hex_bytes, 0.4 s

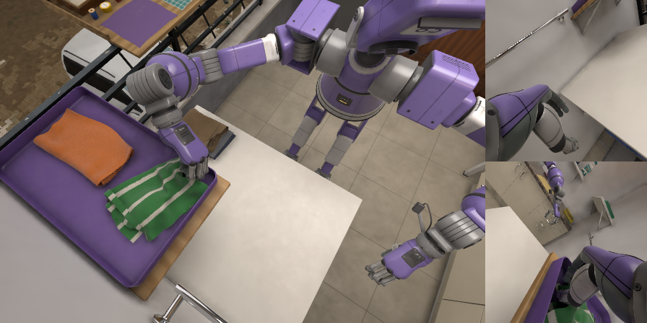R -130 567 218, -17 91 -38, 80 -9 -59, 9, tips 15 30 124, 15 64 125, 6 44 74, -10 40 65. L 379 777 23, -11 99 -8, 80 14 58, 53, tips 15 -13 124, 21 -80 125, 4 -81 126, -13 -81 121. Base. Camera 1739, -1 92 40, 100 1 0

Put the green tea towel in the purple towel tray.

7707EC6B988F890998FFF80783E7F88087DF7EF8017FF7EE8007FF7F1800800800800800800735800800800800800800800800800800800800800800800
